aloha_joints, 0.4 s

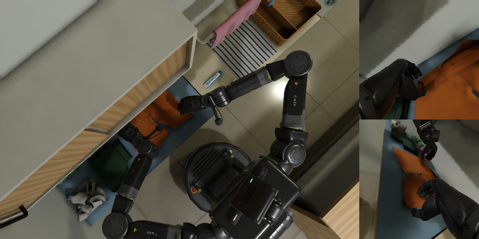R joints 116 53 -122 123 64 -27 34, 453 -105 41, 8 11 -99, 60 79 14, 42, tips 15 18 125, 21 75 125, 4 76 125, -12 76 122, -28 78 109. L joints 98 40 -103 108 25 -70 93, 612 150 51, 35 4 -94, -93 -9 -35, 35, tips 15 -22 124, 21 -72 126, 4 -71 125, -13 -72 121, -27 -74 110. Torso joints 187. Base. Camera 361 56 1179, 8 -9 -99, -71 -70 0
[1.703, 0.691, -1.796, 1.881, 0.436, -1.225, 1.617, 0.36, 0.015, -0.022, 0.124, 0.021, -0.072, 0.126, 0.004, -0.071, 0.125, -0.013, -0.072, 0.121, -0.027, -0.074, 0.110, 2.026, 0.917, -2.137, 2.153, 1.113, -0.468, 0.586, 0.44, 0.015, 0.018, 0.125, 0.021, 0.075, 0.125, 0.004, 0.076, 0.125, -0.012, 0.076, 0.122, -0.028, 0.078, 0.109, 0.187, 0.000, 0.000, 0.000]

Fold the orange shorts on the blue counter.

[1.660, 0.680, -1.804, 1.860, 0.388, -1.212, 1.641, 0.37, 0.015, -0.021, 0.125, 0.021, -0.072, 0.126, 0.003, -0.072, 0.125, -0.013, -0.072, 0.121, -0.027, -0.074, 0.110, 1.956, 0.914, -2.134, 2.138, 1.010, -0.450, 0.635, 0.44, 0.015, 0.018, 0.124, 0.021, 0.076, 0.125, 0.004, 0.076, 0.125, -0.012, 0.076, 0.122, -0.028, 0.078, 0.109, 0.186, 0.000, 0.000, 0.000]
